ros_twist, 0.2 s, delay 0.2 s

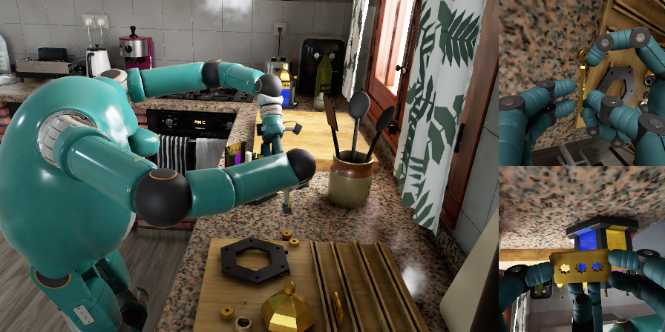R 504 -153 114, 0 80 -60, -100 0 0, 49, tips 0 -34 133, 12 31 132, -12 32 132. L 504 -129 144, 4 -53 -85, 5 -85 53, 11, tips 0 14 144, 12 -14 145, -12 -14 145. Base. Camera 302 -1084 580, 12 91 -40, 99 -12 3

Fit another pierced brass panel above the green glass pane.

right_twist: {linear: {x: 0.000, y: 0.000, z: 0.000}, angular: {x: 0.00, y: 0.00, z: 0.00}}
right_gripper: {position: 0.034}
right_thumb: {thumb_x: 0.000, thumb_y: 0.000, thumb_z: 0.000}
right_index: {index_x: 0.000, index_y: 0.000, index_z: 0.000}
right_middle: {middle_x: 0.000, middle_y: 0.000, middle_z: 0.000}
left_twist: {linear: {x: 0.001, y: -0.019, z: -0.028}, angular: {x: 0.00, y: 0.00, z: 0.00}}
left_gripper: {position: 0.009}
left_thumb: {thumb_x: 0.000, thumb_y: 0.000, thumb_z: -0.002}
left_index: {index_x: 0.000, index_y: -0.003, index_z: 0.003}
left_middle: {middle_x: 0.000, middle_y: -0.003, middle_z: 0.003}
cmd_vel: {linear: {x: 0.000, y: 0.000}, angular: {z: 0.00}}
